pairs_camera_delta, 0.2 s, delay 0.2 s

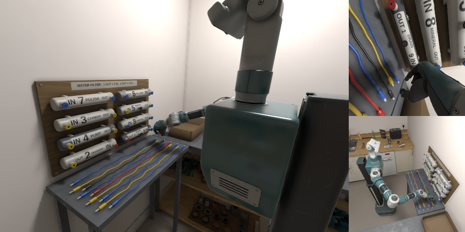R -106 128 1129, -3 64 76, -94 -29 20, 13, tips 15 27 124, 15 66 125, 6 43 74, -10 40 66, -21 39 60. Base. Camera 505, 5 -96 -27

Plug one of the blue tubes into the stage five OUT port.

position x=-8 y=-3 z=+26 rotation rx=+10.0 ry=-3.9 rz=+2.1 grip=-9 thumb thumb_x=+1 thumb_y=+4 thumb_z=-1 index index_x=+0 index_y=-4 index_z=-1 middle middle_x=+0 middle_y=+0 middle_z=+0 ring ring_x=+0 ring_y=+0 ring_z=+0 little little_x=+0 little_y=+0 little_z=+0 | base forward=+0 left=+0 turn_left=+0.0
